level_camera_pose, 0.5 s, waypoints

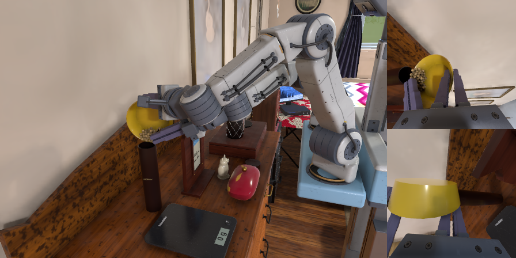R -118 311 702, -89 41 17, 43 90 5, 4. L -133 202 712, -58 17 80, 1 -98 22, 10. Camera 554, -1 38 93, 100 4 0
R471578426411541517543590505004 L467551428442517580501402522010

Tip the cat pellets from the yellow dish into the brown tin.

R471578425411540521543589513007 L466551425442510581501401513000
